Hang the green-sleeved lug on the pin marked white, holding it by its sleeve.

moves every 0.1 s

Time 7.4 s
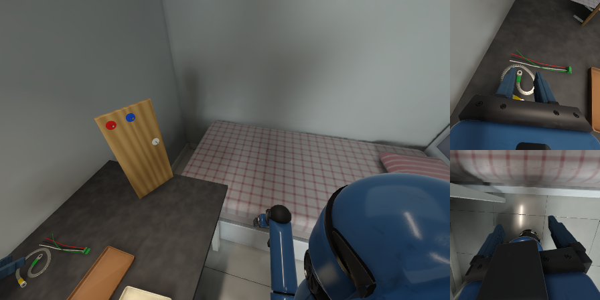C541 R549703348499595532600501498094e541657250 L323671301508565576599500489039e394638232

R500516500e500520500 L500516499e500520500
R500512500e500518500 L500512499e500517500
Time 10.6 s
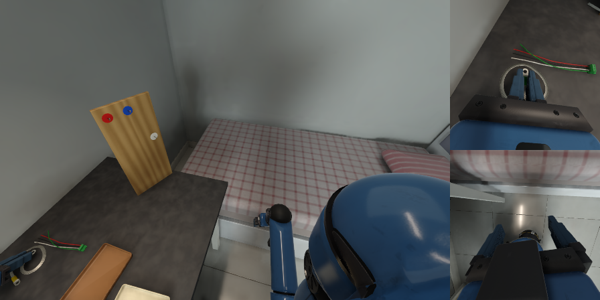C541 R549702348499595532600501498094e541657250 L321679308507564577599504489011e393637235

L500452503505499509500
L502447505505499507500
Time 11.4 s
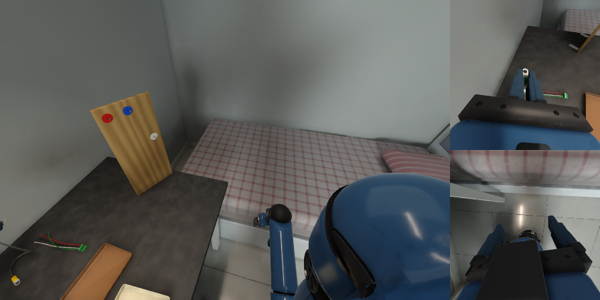C541 R549702348499595532600501498094e541657251 L324632316496555584598518493011e393635238

L511450518502501498500
L514452519502501498500
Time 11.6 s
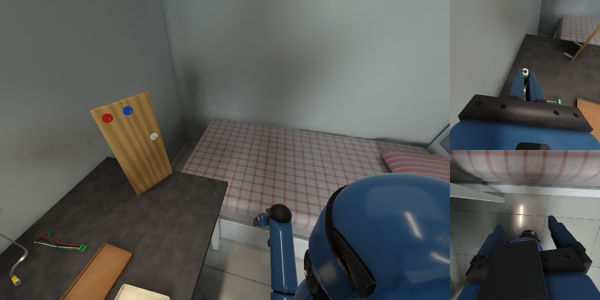C541 R549702348499595532600501498094e541657251 L327621319497554584598517492011e390632241

L517453520502502498500
L521455520503503499500
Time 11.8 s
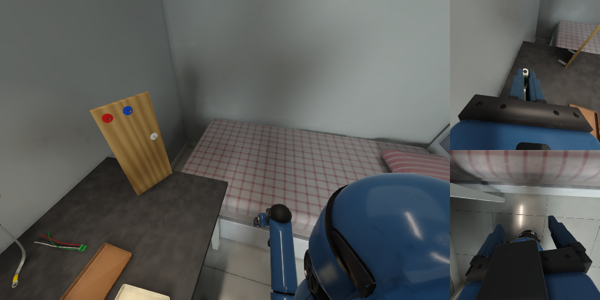C541 R549702348499595532600501498094e541657251 L331611324499552585598516491011e388628245

L525457521506503502500
L527461522511504505500
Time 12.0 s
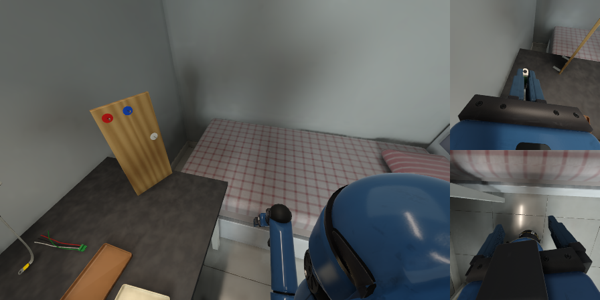C541 R549702348499595532600501498094e541657250 L336601329500549587598518490011e388626248

L528464522515504506500
L528470519517504506500
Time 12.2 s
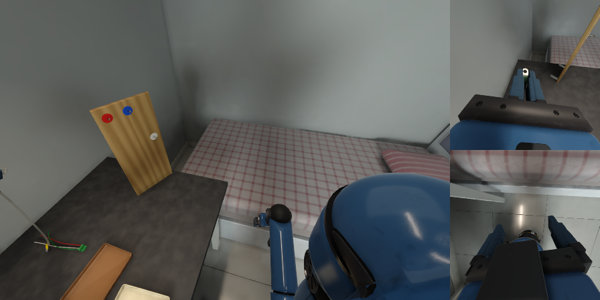C541 R549702348499595532600501498094e541657250 L341595332501542591597522489011e390627250

L528474518518505507500
L528477517518505507500
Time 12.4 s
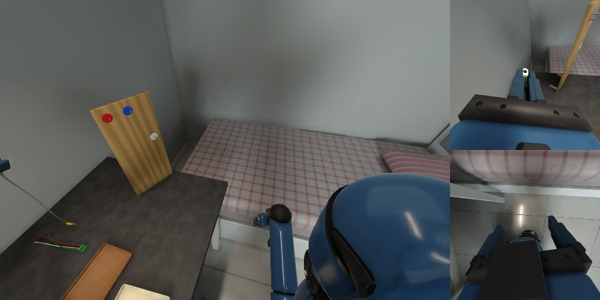C541 R549702348499595532600501498094e541657251 L349587338503527596595530489011e393629251

L528480515517504507500
L528483515517503506500
